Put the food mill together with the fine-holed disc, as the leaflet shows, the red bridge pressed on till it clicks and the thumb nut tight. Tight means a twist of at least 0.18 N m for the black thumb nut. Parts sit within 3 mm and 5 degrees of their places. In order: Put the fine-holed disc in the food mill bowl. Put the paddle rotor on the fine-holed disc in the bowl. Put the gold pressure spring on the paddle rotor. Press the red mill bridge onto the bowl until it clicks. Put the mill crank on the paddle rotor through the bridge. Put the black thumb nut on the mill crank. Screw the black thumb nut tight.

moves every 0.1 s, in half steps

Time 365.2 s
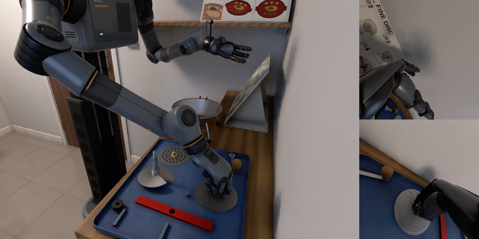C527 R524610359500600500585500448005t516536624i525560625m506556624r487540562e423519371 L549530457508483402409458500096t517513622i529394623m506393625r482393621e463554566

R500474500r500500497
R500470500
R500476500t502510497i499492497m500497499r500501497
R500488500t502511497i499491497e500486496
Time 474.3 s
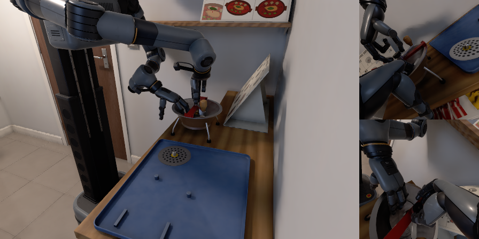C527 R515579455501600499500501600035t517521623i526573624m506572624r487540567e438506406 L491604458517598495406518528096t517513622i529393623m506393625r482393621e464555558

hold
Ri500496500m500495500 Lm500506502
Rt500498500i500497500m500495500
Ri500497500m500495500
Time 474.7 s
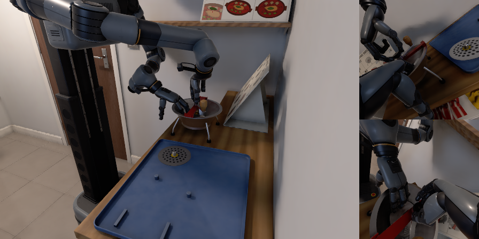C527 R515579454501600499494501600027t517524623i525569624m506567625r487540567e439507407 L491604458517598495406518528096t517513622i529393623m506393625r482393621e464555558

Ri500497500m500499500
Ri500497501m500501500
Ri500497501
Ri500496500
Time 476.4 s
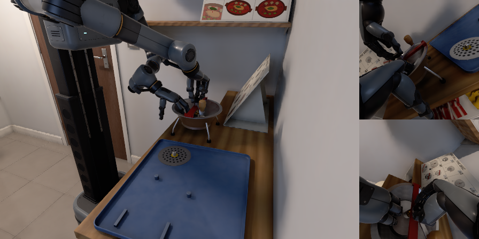C527 R515579455499600499570501571020t514526623i525560624m506565624r487541559e430496394 L491604459517598495406517528096t517513622i529393623m506393624r482393621e464556558

R501502497500560500500t507532488
R503502497498560501500t509532488m500482492r500501499 Lm500506502
R503502497498556501500 Li500501500
R502500495497552499500
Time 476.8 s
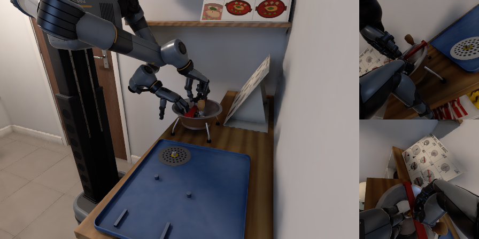C527 R516579456499600500594501535019t512526623i525559624m506566625r487542557e426505392 L491604459517598495405518527096t517513622i529394623m506394624r482393621e464556558

R501500493497548499500
R501500493498540501500t511532488i499486495r500501499
R502502488498534501500t506531488i499488496m500475490 Li500501501m500505503
R501502487498522501500t502525490m500473488 Li500500501
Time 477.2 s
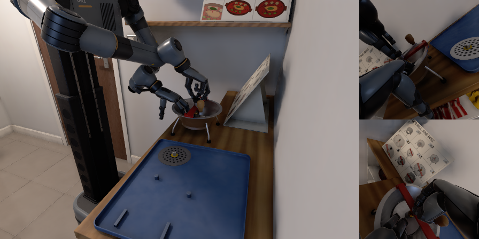C527 R516579457500600501600500506000t523543619i524549621m506566625r486543556e426511394 L491604459517598494405517527096t517513622i529394623m506393624r482393621e464556558

Rt498517492i499491497m500478491
Rt498517492i499487494m500478490 Lm500505502
Rt499516492i499484493m500479490 Li500499500
Rt499516493i499484493m500480491
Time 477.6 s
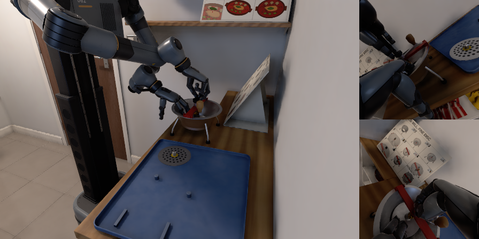C527 R517578457500600501600500503000t522546618i524555624m506562625r486543556e426512394 L491604459517598494406518528096t517513622i529395624m506394625r482393621e464556558

Rt497506498i499492497m500488494r500499503
Rt496486504i501509500m500503498r500499505 Lm500504501
Rt495472505i502522501m500514499r500498509
Rt494468505i502519500m500515499r500498508
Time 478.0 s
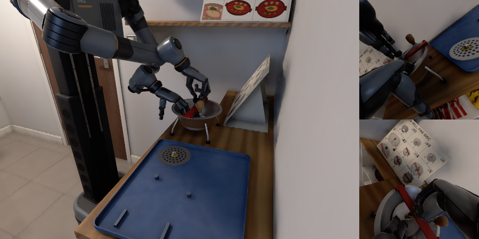C527 R516578456500600501600500503020t520533622i525569625m506570624r487541563e426512394 L491604459517598494406518528096t517513622i529394623m506393625r482393621e464556558

Rt493466504i501514500m500513500
Rt497485500m500504500
Rt500498500
R505502502t501504500
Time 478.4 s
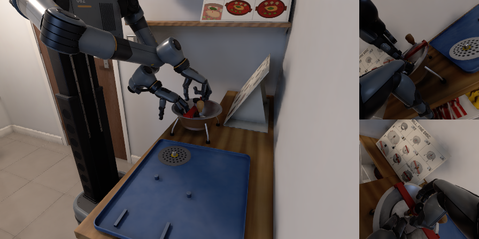C527 R515579455499600500600501502048t516513624i526577625m506577624r487540566e425512394 L490604458517598495406518528096t517513622i529394623m506393624r482393621e464556558

Rt501505500 L502514504
R504502498
R505502496
R506500493
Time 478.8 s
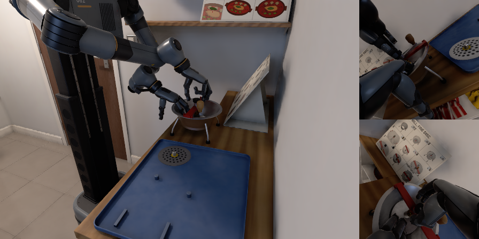C527 R516579455499600500600501502044t517516623i526577625m506577624r487540566e426512394 L490604459517598495406517528096t517513622i529394623m506392625r482393621e464556558

R510500492
R510502492 L503514501
Lm500506502
R503500497
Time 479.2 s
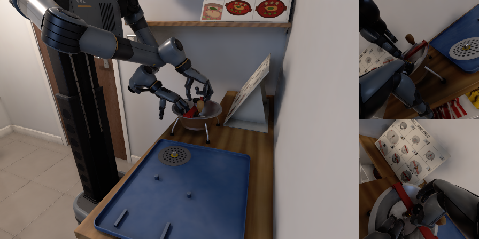C527 R517579454499600500600501502044t517516623i526577625m506577624r487540566e426512394 L491604458517598495406517528096t517513622i529394623m506393625r482393621e464556558

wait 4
Lm500505501
R504504498
R506504498
hold
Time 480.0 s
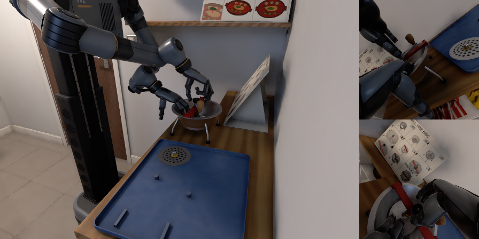C527 R517579454499600500600501502044t517516623i526577625m506577624r487540566e426512394 L491604458517598495406517528096t517513622i529394623m506393624r482393621e464556558

hold
R502502499 Lm500505502
hold
R498502496
R495502493t500502500i500497500m500498500
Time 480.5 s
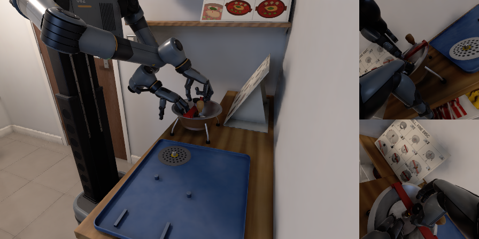C527 R517579453500600500600500502044t517516623i526577625m506577624r487540566e425512394 L491604458516598495406517528096t517513622i529394623m506393624r482393621e464556558

R497502493t500504500i500495500m500495500
Rt500504500
Rt500504500i500495500m500495500
Rt500504500i500495500m500495500
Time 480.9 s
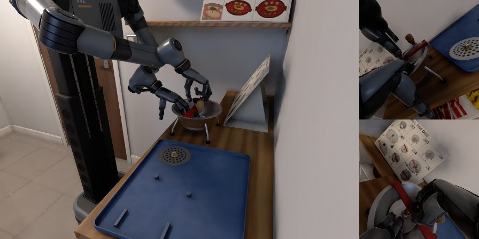C527 R516579453500600500600500502034t517521623i526571625m506571624r487540566e425512393 L491604458517598495406517528096t517513622i529394623m506393624r482393621e464556558

Rt500504500i500495500
Rt500504500i500495500m500496500
Rt500504500i500495500m500496500
Rt500499500i500495500m500496500
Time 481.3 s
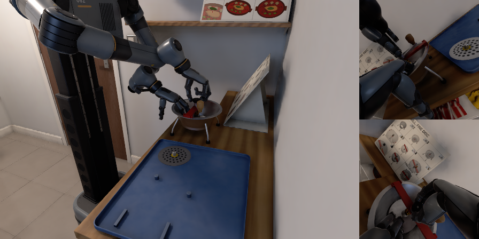C527 R516579453499600500600501502026t517524624i525566625m506566624r487540566e425512393 L491604458517598495406517528096t517513622i529394623m506393624r482393621e464556558

Ri500499500m500495500
Rm500495500
R502502499i500501500m500495500
Rt500508499i500495499m500498499
Rt501519495i499490497m500493496r500500497
Rt502528491i499486495m500489494
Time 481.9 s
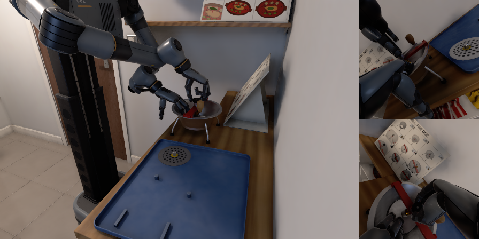C527 R516579453500600500600500502024t517524624i525565625m506563625r487540566e425512393 L491604458517598495406517528096t517513622i529394623m506393624r482393621e464556558

Rt502524493i499487496r500500497
Rt503525492i499486496m500488495r500500497
Rt503530490i499483495m500486494r500500497
R502500499500506500500t504533487i499482493m500484493r500500497 Lm500505502
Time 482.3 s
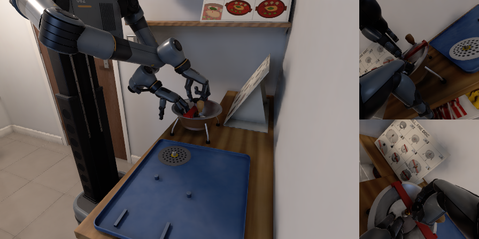C527 R516579453500600500600500502021t517525623i525564625m506562624r487540562e425512393 L491604458517598495406517528096t517513622i529394623m506393624r482393621e464556558

R502500499500512500500m500485493r500500497
R504502498501514502500t504533487e507500506
R504500498501516502500t503527491i499485495m500488494r500501497
R504500498498516501500t503523493i499487496m500489495
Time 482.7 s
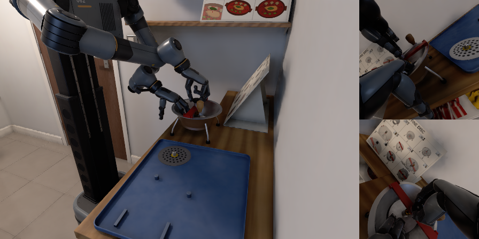C527 R516579453499600500600501493020t516526623i525563624m506562624r487540559e426512394 L491604459517598495406517528096t517513622i529394623m506393625r482393621e464556558

R501502497498514501500
R501502497500512500500t506527491i499486495m500487494r500501499
R503502497500510500500t506530489i499484494m500485493r500502499 L501516502
Rt507533487i499482493m500484492
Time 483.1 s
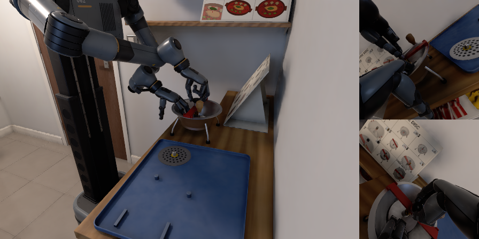C527 R516579453500600500599500483021t514526623i525563624m506563624r487542557e426514395 L491604459517598495406517528096t517513622i529394623m506393625r482393621e464556558

hold
hold
R503500497501508502500t508533487m500484493
R503500497501514502500
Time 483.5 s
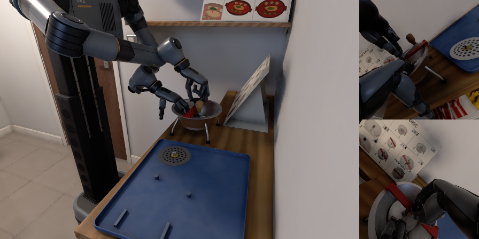C527 R516579453499600500598501479020t514526623i525563624m506563624r486543556e426514396 L491604459517598495406518528096t517513622i529394623m506393625r482393621e464556558

R503502497500514500500
R501500497500512500500
R503500497500508500500 Lm500505501
R503502497
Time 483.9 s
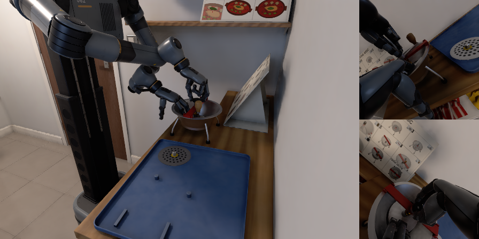C527 R516579453500600500596500472020t514526623i525563624m506563624r486543556e427515397 L491604459517598495405518527096t517513622i529394623m506393624r482393621e464556558

hold
Rt510533487
Rt508525492i499487496m500488495
Rt502509498i500495499m500496498
Rt499500500i500501500m500501500
Rt499499500i500501500m500501500 Lm500505502
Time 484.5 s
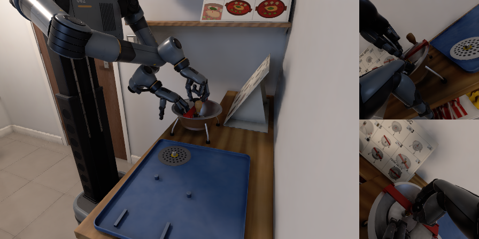C527 R516579453500600500596500472024t513524623i525564625m506564625r486543556e427515397 L491604459517598495405518527096t517513622i529394623m506393624r482393621e464556558

Rt500499500i500502500m500502500
Rt501498500i500502500m500502500
Rt501496500i501505500m500506500r500499502
Rt502493500i501510500m500509500r500499505
